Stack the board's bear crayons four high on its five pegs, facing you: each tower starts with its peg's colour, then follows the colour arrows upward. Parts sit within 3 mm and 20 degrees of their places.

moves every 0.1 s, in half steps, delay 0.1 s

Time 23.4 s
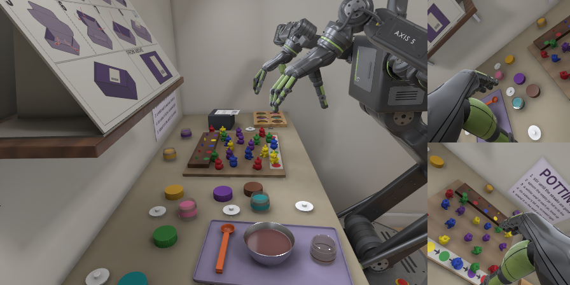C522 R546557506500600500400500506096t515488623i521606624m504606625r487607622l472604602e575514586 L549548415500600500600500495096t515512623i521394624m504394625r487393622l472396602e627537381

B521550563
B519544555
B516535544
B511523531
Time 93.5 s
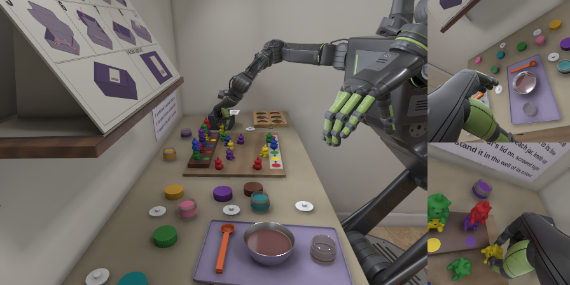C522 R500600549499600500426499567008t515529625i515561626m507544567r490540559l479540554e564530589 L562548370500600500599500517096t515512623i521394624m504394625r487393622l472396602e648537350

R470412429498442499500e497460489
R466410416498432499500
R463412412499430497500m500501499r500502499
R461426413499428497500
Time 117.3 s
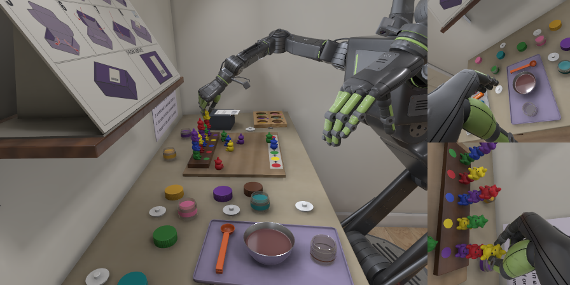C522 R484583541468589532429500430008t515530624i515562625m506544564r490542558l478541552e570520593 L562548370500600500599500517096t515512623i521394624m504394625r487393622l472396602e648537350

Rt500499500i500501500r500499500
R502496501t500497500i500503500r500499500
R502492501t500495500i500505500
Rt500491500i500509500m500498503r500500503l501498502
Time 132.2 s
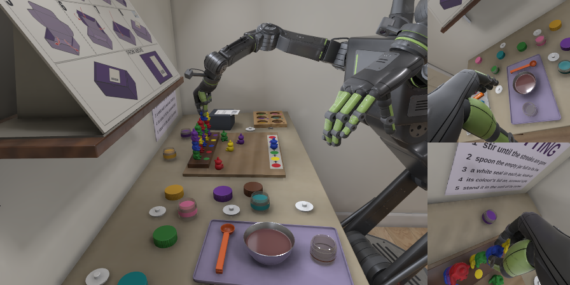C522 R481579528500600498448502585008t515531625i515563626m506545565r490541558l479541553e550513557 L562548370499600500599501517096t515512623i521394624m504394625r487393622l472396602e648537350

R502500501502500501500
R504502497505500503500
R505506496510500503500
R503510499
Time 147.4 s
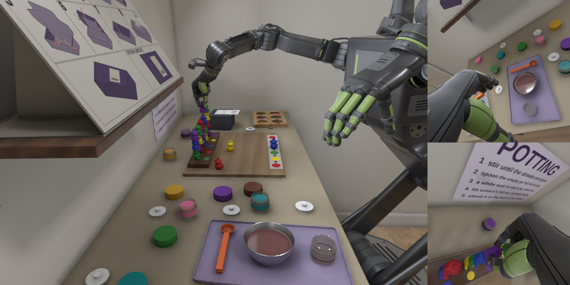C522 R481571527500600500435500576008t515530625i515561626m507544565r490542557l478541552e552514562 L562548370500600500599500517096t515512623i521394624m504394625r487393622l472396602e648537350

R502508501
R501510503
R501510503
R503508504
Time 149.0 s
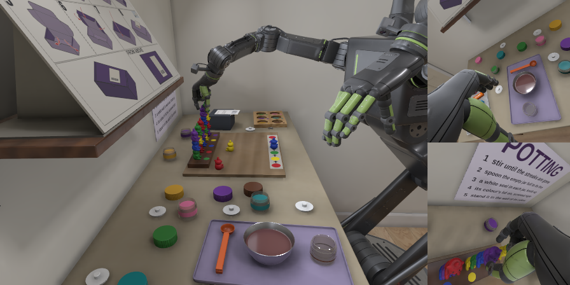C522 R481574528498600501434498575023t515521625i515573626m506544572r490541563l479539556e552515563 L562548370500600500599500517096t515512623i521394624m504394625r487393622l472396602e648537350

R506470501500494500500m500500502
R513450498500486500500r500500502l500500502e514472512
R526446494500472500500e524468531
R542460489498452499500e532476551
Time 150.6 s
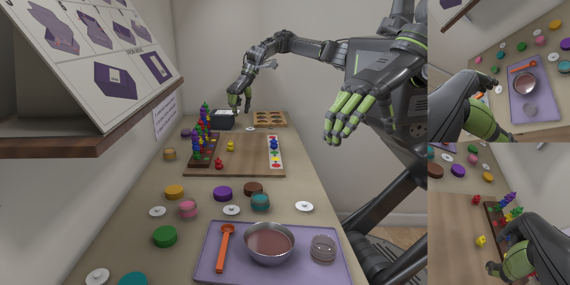C522 R521578516499600499427499432022t515521625i515573625m506544574r490541566l478539559e576522599 L562548370500600500599500517096t515512623i521394624m504394625r487393622l472396602e648538350

R564536482500424500500
R564536482500424500500
R565536480500424500500
R565536480500424500500e475516482
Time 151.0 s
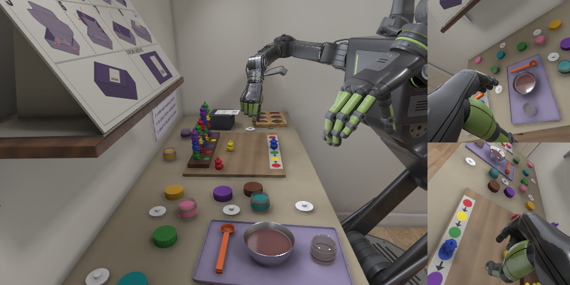C522 R535586512499600500474500404022t515521625i515573625m506544574r490541566l478539559e576527600 L562548370500600500599500517096t515512623i521394624m504394625r487393622l472396602e648538350

R559534484500430500500e473512479
R551532486500442500500
R537524490500458500500
R521514495500474500500
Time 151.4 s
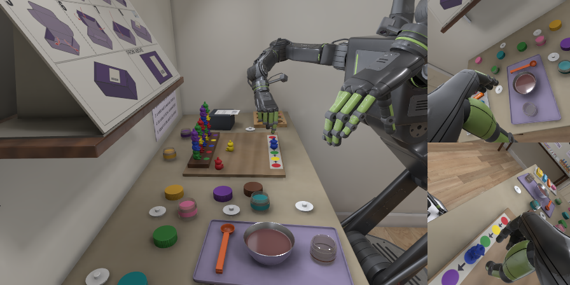C522 R548594508499600500528500404022t515521625i515573625m506544574r490541566l478539559e570531595 L562548370499600500599501517096t515512623i521394624m504394625r487393622l472396602e648537350

R509506500500488500500
hold
R502498501
hold
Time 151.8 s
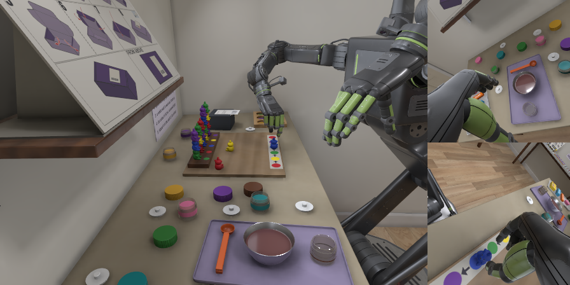C522 R550596507499600500535500406022t515521625i515573625m506544574r490541566l478539559e569532595 L562548370499600500599500517096t515512623i521394624m504394625r487393622l472396602e648537350

hold
R499514502
R499530502t500506500i500495500
R500540500
R500538500i500495500
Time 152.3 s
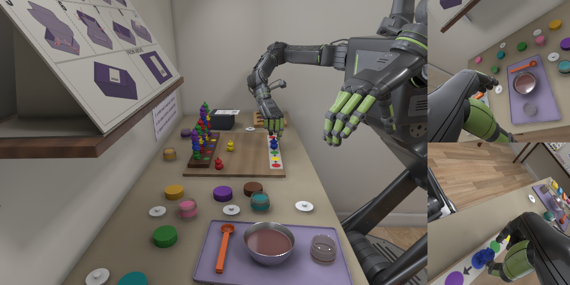C522 R550600507499600500535500406019t515523625i515571626m506544574r490541566l478539559e569533594 L562548370499600500599500517096t515512623i521394624m504394625r487393622l472396602e648537350

R501528503t500505500i500494500
R501516503t500505500i500495500
R502508501t500505500i500494500
R502502501t500502500
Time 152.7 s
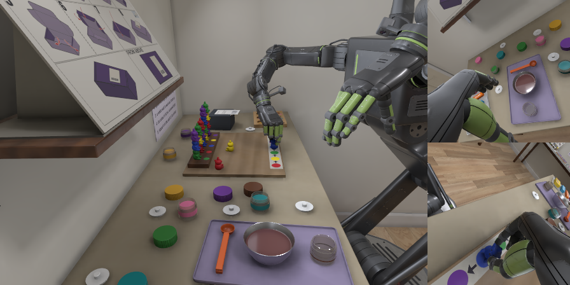C522 R549605507500600500535500406010t515529625i515565626m506544574r490541566l478539559e568536593 L562548370500600500599500517096t515512623i521394624m504394625r487393622l472396602e648537350

Rt500503499i500495499m500500499r500500499
Rt501507498i501493498m500500497r500500497l501501498
hold
Rt500509498i501492498m500500497r500500497l501501497
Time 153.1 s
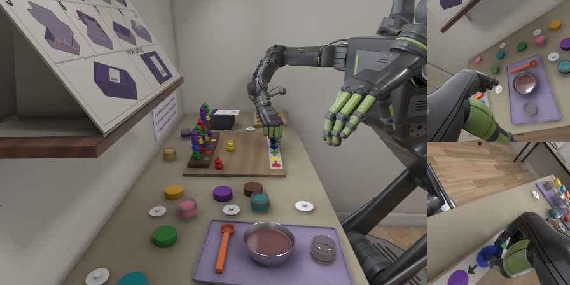C522 R549606507499600500535500406008t515530624i515563626m506544573r490541564l479539558e568536593 L562548370500600500599500517096t515512623i521394624m504394625r487393622l472396602e648537350

R499496502m500500497r500500497e496492498
R489490499500506500500m500500497l500500498
R472480497500514500500i501492498m500500497r500500497l500500498
R438462494500530500500
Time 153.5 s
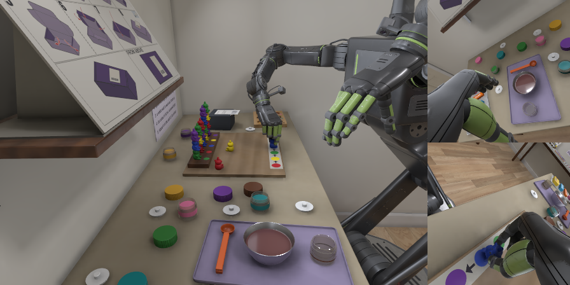C522 R548604507500600500532500405008t515531624i515563626m506544569r490541561l479540555e567535593 L562548370499600500599501517096t515512623i521394624m504394625r487393622l472396602e648537350

R403442491500546500500m500500497r500500497l500501498
R382428487500556500500e482464479
R376422486500560500500e476458469
R373422486499562502500m500500498r499501499l500501499e476452464
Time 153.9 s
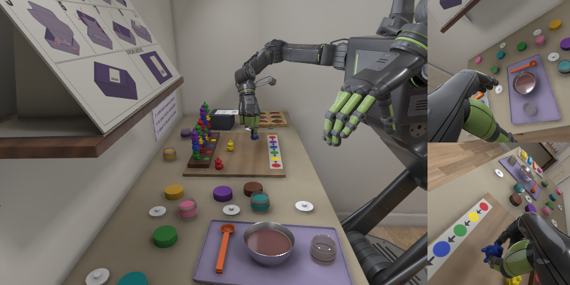C522 R527592504500600500498500400008t515531624i515563626m506544566r490541558l479540553e565531590 L562548370500600500599500517096t515512623i521394624m504394625r487393622l472396602e648537350

R373422486499562502500e474452456
R374422485499560502500e470452445
R376426486499560502500e467454435
R380442488501558503500e468462428
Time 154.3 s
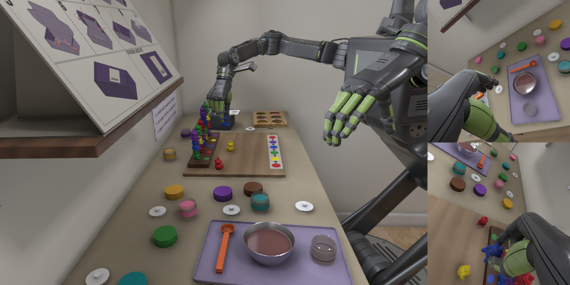C522 R500576500501600499455499411008t515531624i515563626m506544565r490542558l478541552e559521580 L562548370500600500599500517096t515512623i521394624m504394625r487393622l472396602e648537350

R392462490501554503500e467474426
R424488493501538503500e476490444
R456504497499522502500e485498465
R483510502500510500500e493502483
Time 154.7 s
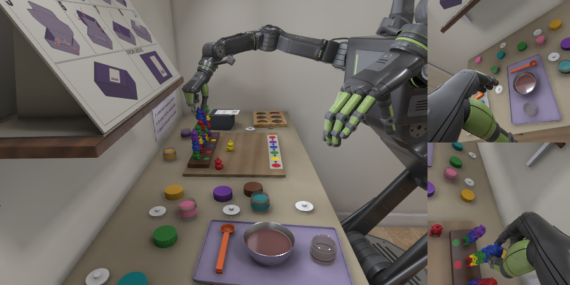C522 R480570497500600499428499431008t515531624i515563626m506544564r490542558l478541552e553515566 L562548370500600500599500517096t515512623i521394624m504394625r487393622l472396602e648537350

Re498502495
R503500504501500503500
hold
R502498501
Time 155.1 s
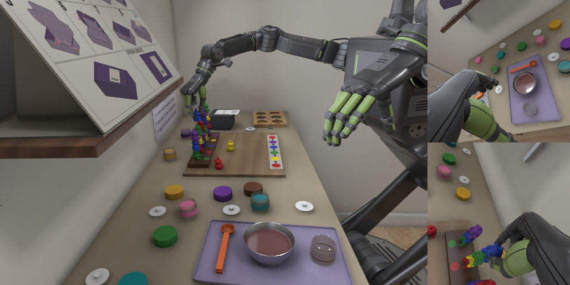C522 R478571497499600499426499433008t515531624i515563626m506544564r490542558l478541552e552515564 L562548370500600500599500517096t515512623i521394624m504394625r487393622l472396602e648538350

R502498501
R504502502
R504506505497500501500
R503508504
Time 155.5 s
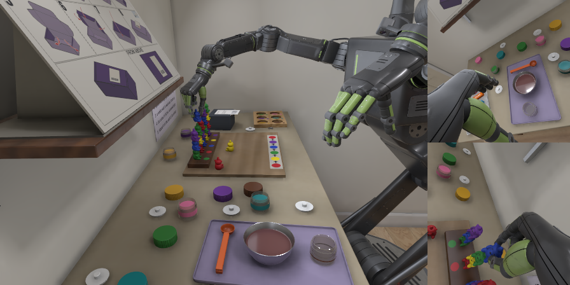C522 R478571497499600499426499433008t515531624i515563626m506544564r490542558l478541552e552515564 L562548370500600500599500517096t515512623i521394624m504394625r487393622l472396602e648538350

R503508504
R502508501
R501508503
R501508503
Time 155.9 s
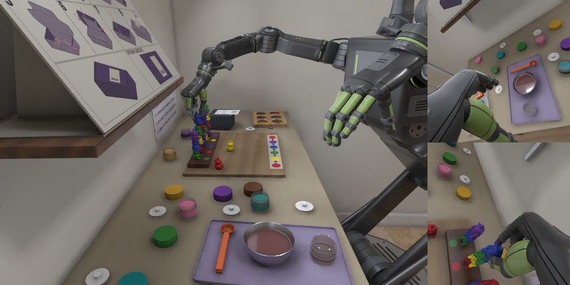C522 R478574497499600498426498433008t515531624i515563626m506544564r490542558l478541552e552516565 L562548370500600500599500517096t515512623i521394624m504394625r487393622l472396602e648538350

R501506503t500506498i501494498r500501500
R504504502t500502500i500498500r500501500
Rt500499500i500501500r500499500
R501496503t500497500i500503500r500499500
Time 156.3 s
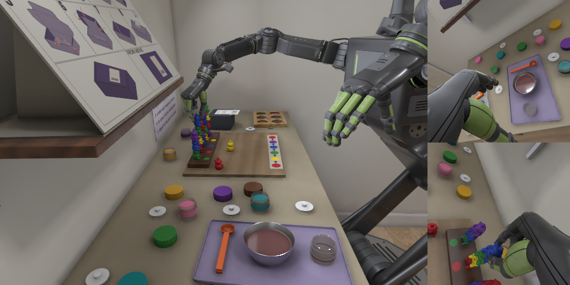C522 R479575497499600498426498433009t515530625i515563626m506544564r490542558l478541552e552517565 L562548370500600500599500517096t515512623i521394624m504394625r487393622l472396602e648538350

R501492503t500495500i500505500
Rt500490499i500510499m500499504r500500503l500499502
Rt500493500i500507500m500500504r500500504l501498505
Rm500500506r500499503
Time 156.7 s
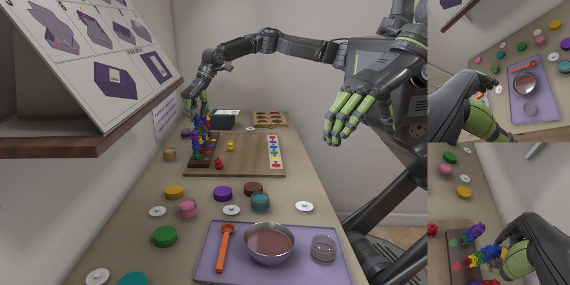C522 R478574497499600498426498433019t515523624i515570625m506544566r490541559l478541553e552517565 L562548370500600500599500517096t515512623i521394624m504394625r487393622l472396602e648538350

Rm500500506r500500502l500500503
R501496503r500500502l500500502
R502486501m500500503r500500502l500500502
R504474497500496500500r500500502
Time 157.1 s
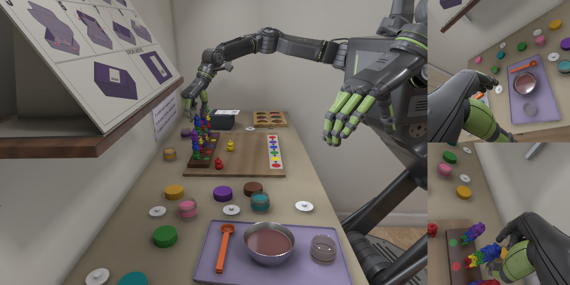C522 R478574498499600498426498433022t515521625i515573626m507543573r490541563l478540558e552517565 L562548370500600500599500517096t515512623i521394624m504394625r487393622l472396602e648538350

R513466484500482500500m500500501r500500502
R522472468500466500500r500500502l501500501
R534508450500446500500
R541548436502432501500e477550463
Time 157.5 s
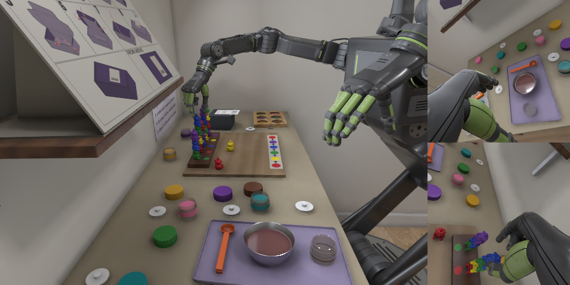C522 R481569493499600498439498421022t515521625i515573626m507543574r490541565l479539559e552517564 L562548370499600500599501517096t515512623i521394624m504394625r487393622l472396602e648538350

R544576431502424501500e471562444
R543584428502422501500
R543584432500426500500
R540576438500432500500
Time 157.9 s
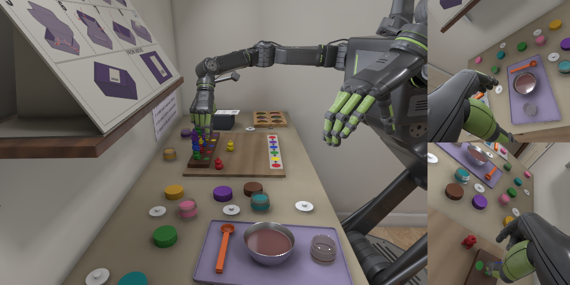C522 R491585477500600499490499400022t515521625i515573626m507543574r490541565l479539560e546530553 L562548370499600500599500517096t515512623i521394624m504394625r487393622l472396602e648537350

R530552457500452500500
R519528476501472503500
R508510493499488502500
hold
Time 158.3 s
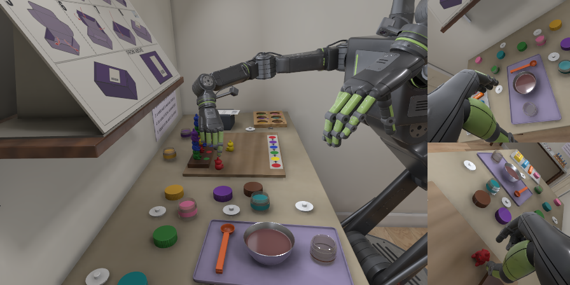C522 R496595469500600499522499402022t515521625i515573626m507543574r490541565l479539560e545540538 L562548370500600500599500517096t515512623i521394624m504394625r487393622l472396602e648537350

R500498504500500500500
R501496503
hold
hold
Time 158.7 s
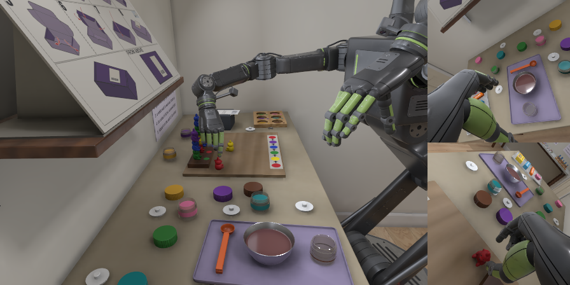C522 R496595469500600499522499402022t515521625i515573626m507543574r490541565l479539560e545540538 L562548370500600500599500517096t515512623i521394624m504394625r487393622l472396602e648537350

R503514504500502500500
R503530504502504501500t501506500i500493500
R503538504502504501500e503514499
R501536503t500505500i500493500e501514494
